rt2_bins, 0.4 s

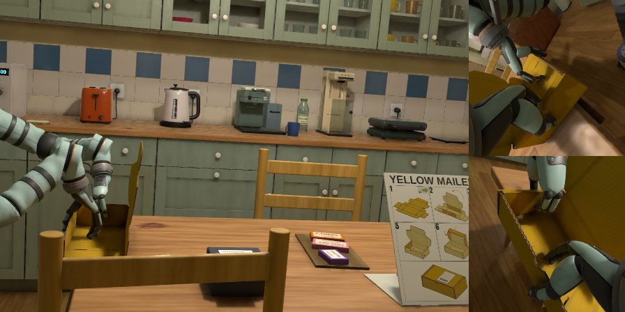R 500 -48 26, -32 -11 -94, 88 33 -34, 54, tips 13 8 104, 18 74 105, 4 76 105. L 548 88 34, 20 11 -97, -7 99 9, 3, tips 11 -31 103, 14 -46 103, 3 -47 102. Base. Camera 738 -1514 460, 11 98 -14, 99 -10 8

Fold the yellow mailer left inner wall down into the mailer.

0 130 130 148 131 122 127 86 128 128 128 128 128 128 128 128 128 128 128 127 128 128 128 255 128 128 128 128 128 128 128 128 128 128 128 128
